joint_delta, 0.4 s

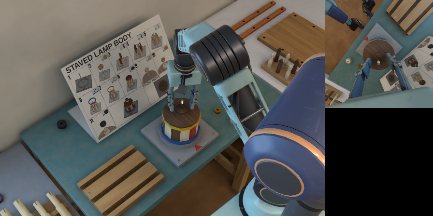R joints -30 29 -47 115 29 47 -4, 456 -67 978, 1 -1 -100, 50 87 0, 54. Torso joints 394. Base. Camera -162 518 2028, 48 -39 -78, -62 -78 1

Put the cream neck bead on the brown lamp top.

R486434452485430563521500
